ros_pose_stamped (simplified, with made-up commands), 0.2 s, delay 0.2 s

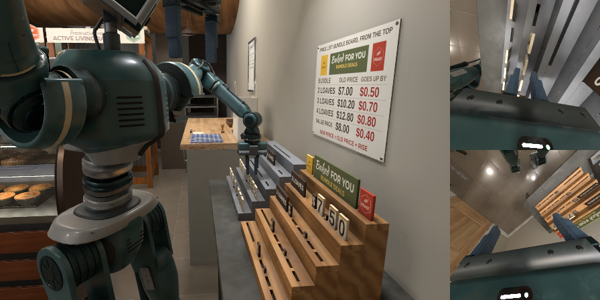R 301 -81 1343, 0 0 -100, 0 100 0, 110. L 196 523 950, 0 -1 -100, 87 50 0, 22. Base. Camera 571 -542 1288, -41 89 -22, 91 42 0
right_pose: {position: {x: 0.3008, y: -0.0808, z: 1.3429}, orientation: {x: 0.000, y: 1.000, z: 0.001, w: 0.000}}
right_gripper: {position: 0.1100}
left_pose: {position: {x: 0.1955, y: 0.5227, z: 0.9502}, orientation: {x: 0.501, y: 0.865, z: -0.004, w: 0.003}}
left_gripper: {position: 0.0219}
base: {forward: 0.0000, left: 0.0000, turn_left: 0.000}

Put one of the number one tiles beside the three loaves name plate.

right_pose: {position: {x: 0.3011, y: -0.0811, z: 1.3428}, orientation: {x: 0.000, y: 1.000, z: 0.001, w: 0.000}}
left_pose: {position: {x: 0.1926, y: 0.5264, z: 0.9458}, orientation: {x: 0.501, y: 0.865, z: -0.003, w: 0.002}}
